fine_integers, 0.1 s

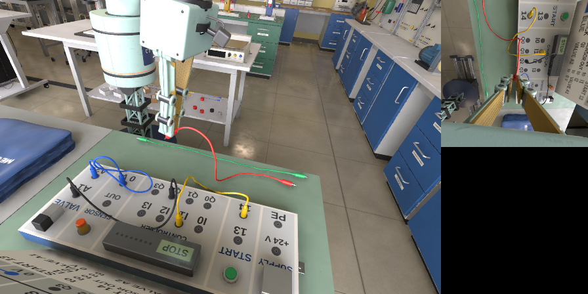R 611 -770 1004, -15 -3 -99, -12 -99 5, 11. Camera 808 -1166 1279, -15 78 -61, 97 25 8
61093,-77005,100427,30836,-1989,-2295,1132

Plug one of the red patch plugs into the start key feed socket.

65412,-80063,98727,30775,-2467,651,0
